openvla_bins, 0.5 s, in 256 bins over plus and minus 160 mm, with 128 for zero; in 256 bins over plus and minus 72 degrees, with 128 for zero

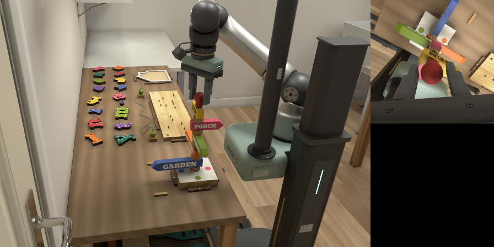R 40 -73 979, -4 88 48, -74 -35 57, 40. Base. Camera 679, 4 -88 -48

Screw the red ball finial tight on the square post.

128 128 128 128 130 129 54 128 128 128
